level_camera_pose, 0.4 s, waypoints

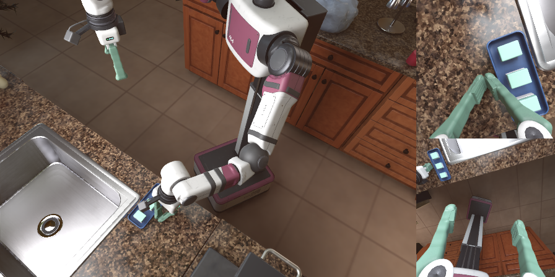R -232 521 593, 0 100 0, -44 0 90, 100. L -115 881 283, -26 94 -23, -76 -6 64, 0. Camera 903, 4 83 55, 100 -4 0
R442630398500600500456500590100 L471720321474594477424494564000

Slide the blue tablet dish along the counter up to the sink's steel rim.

L477704321473594477424494564040
